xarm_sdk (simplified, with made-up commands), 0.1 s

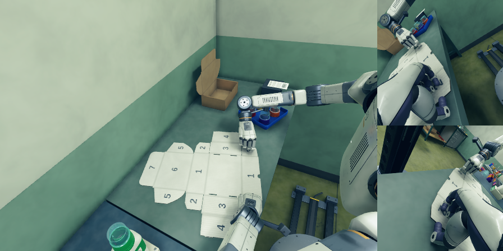R 442 -239 779, -6 12 -99, -48 87 14, 15, tips 17 26 107, 18 67 107, 6 43 75, -10 40 66, -21 39 60. L 333 79 779, 2 -14 -99, -16 98 -14, 15, tips 18 -26 107, 17 -67 108, 6 -44 74, -10 -40 66, -21 -39 59. Base. Camera 283 508 1564, 43 -64 -64, -87 -49 -9
right.set_servo_cartesian([441.5, -239.0, 779.0, 172.2, 0.1, -150.9])
right.set_gripper_position(129)
right.move_thumb(16.9, 25.7, 106.9)
right.move_index(17.6, 67.3, 107.4)
right.move_middle(5.8, 43.1, 74.6)
right.move_ring(-9.8, 40.1, 66.5)
right.move_little(-21.5, 39.1, 60.0)
left.set_servo_cartesian([332.8, 78.7, 778.7, -172.1, 0.0, -170.9])
left.set_gripper_position(133)
left.move_thumb(17.5, -25.6, 106.6)
left.move_index(17.4, -67.4, 107.7)
left.move_middle(5.8, -43.8, 74.0)
left.move_ring(-9.7, -40.4, 66.1)
left.move_little(-21.4, -39.5, 59.5)
base.move(0.0, 0.0, 0.0)

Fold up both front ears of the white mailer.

right.set_servo_cartesian([438.9, -233.1, 780.0, 171.8, 0.1, -150.8])
right.set_gripper_position(128)
right.move_thumb(16.9, 25.5, 107.6)
right.move_index(17.4, 67.4, 107.8)
right.move_middle(5.8, 43.1, 74.8)
right.move_ring(-9.9, 40.2, 66.6)
right.move_little(-21.1, 39.4, 59.6)
left.set_servo_cartesian([335.4, 72.8, 780.7, -171.9, 0.0, -170.9])
left.set_gripper_position(132)
left.move_thumb(17.2, -25.5, 107.6)
left.move_index(17.3, -67.5, 107.7)
left.move_middle(5.8, -43.9, 74.0)
left.move_ring(-9.8, -40.6, 66.1)
left.move_little(-20.9, -39.2, 60.1)
base.move(0.0, -0.1, 0.0)
